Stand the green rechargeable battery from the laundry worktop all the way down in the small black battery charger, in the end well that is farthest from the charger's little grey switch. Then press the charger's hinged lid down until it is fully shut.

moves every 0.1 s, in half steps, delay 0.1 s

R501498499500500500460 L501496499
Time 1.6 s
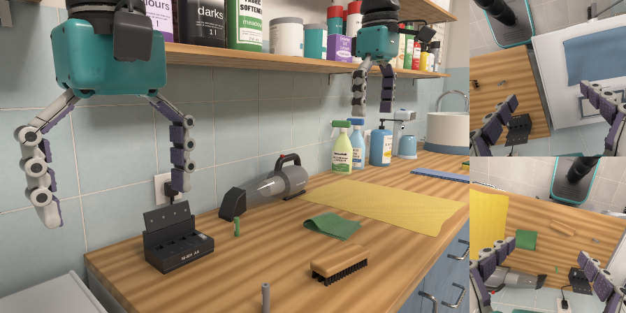C512 R570516412500600500428500431116e635414338 L474531326500600500428500431116e553418280

R493506502501502501460
R476518508503504503460
R451538518509510505500 L503498500
R426558524512514508460
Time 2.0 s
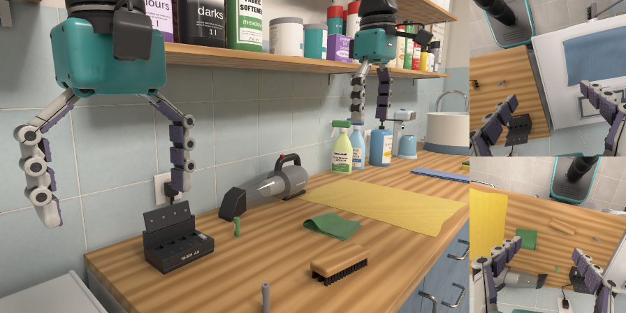C512 R567519413499600502426500432077e632415340 L474531325500600500428500431116e553418280

R409574531514516508467
R401580534516518509500
R397582536517518511500
R395584534516520512500
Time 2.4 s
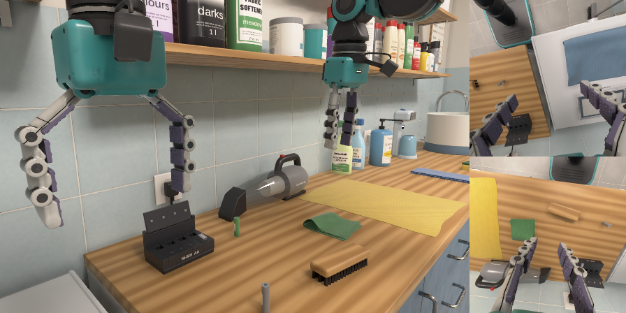C512 R551532418495599510420503440044e620419349 L473531326500600500428500431116e553418280

R395584534516520512500
R395584534516520512500
R394584536516518512500
R395584537516518512500
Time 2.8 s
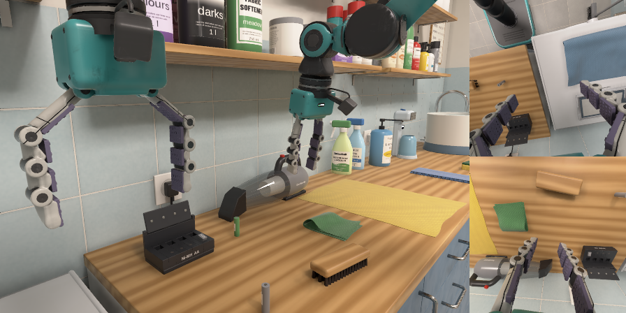C512 R533547425491598520414503450044e606428358 L474531326500600500428500431116e553418280

R397584536516518512500
R397584536517520511500
R398580534517520511500
R402578532517518511500
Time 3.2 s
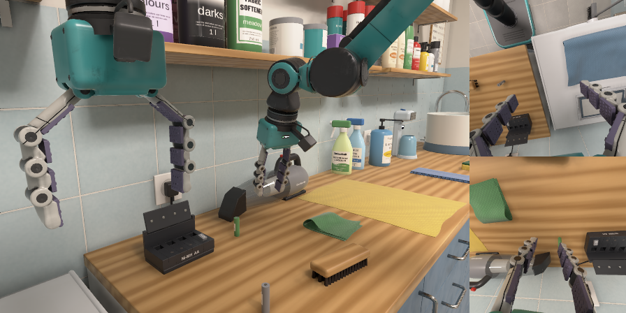C512 R516561431489595531408502460044e591442364 L474531326500600500428500431116e554418280

R415568528515516511500
R433552523512512508500
R458532516
R479514508503504503500
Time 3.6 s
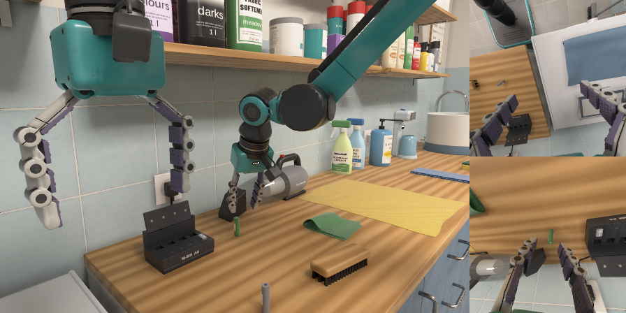C512 R503571435487592538406501467044e581454366 L473531326500600500428500431116e554418280

hold
hold
hold
hold
hold
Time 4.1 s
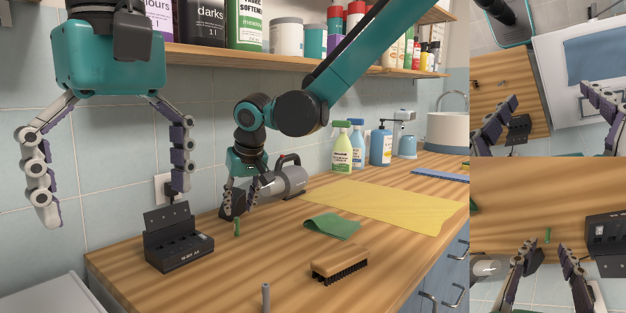C512 R502572435487591539405500468044e580455367 L473531326500600500428500431116e554418280

R506496500
R506494500
hold
hold
hold
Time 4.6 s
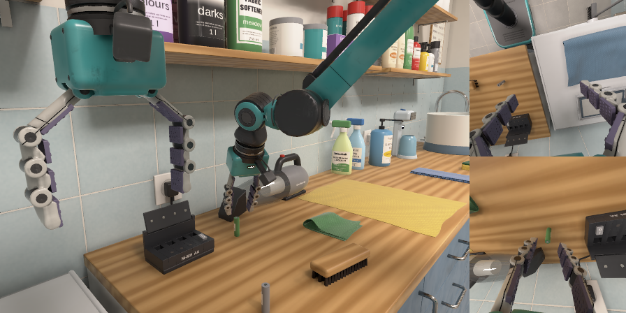C512 R502572435487591538405500468044e581455367 L474531326500600500428500431116e554418280

R500508506
R499522510
R497536519
R495544520 L503496500
R495542520
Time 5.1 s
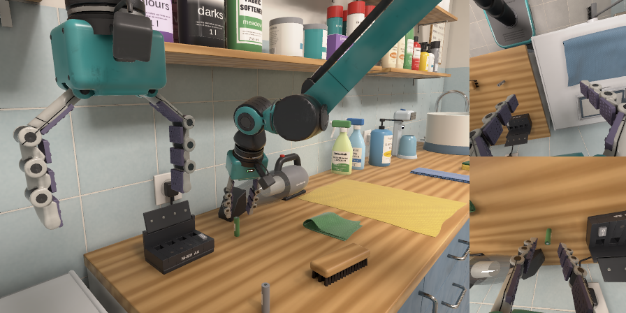C512 R502576437487591538405500468044e579459369 L473531326500600500428500431116e554418280

R496534516
R499520510
hold
hold
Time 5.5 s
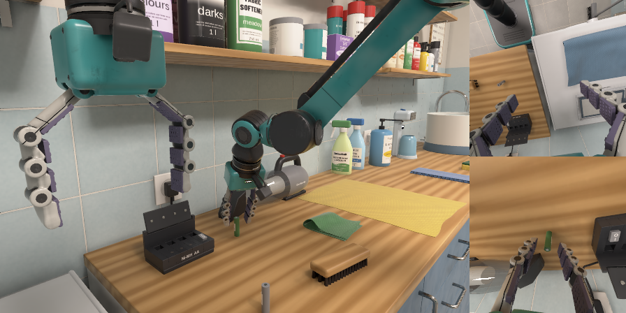C512 R501582440487591538405500468044e577464370 L473531326500600500428500431116e554418280

hold
R503496500501500501460
R503498500501500501460
R503496500500500500460
R503496500500500500460
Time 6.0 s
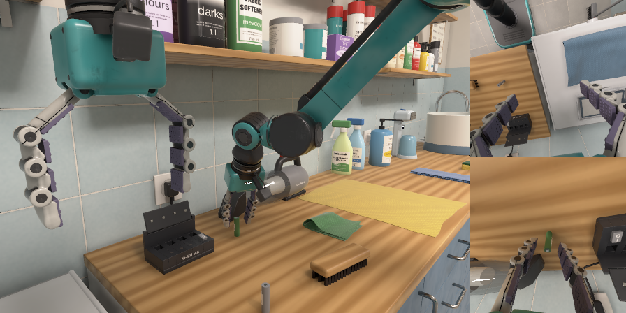C512 R501582440487591539405500468037e577464370 L474531325500600500428500431116e554418280

R503496500500500500473
hold
R501494499
R499474499500496500500
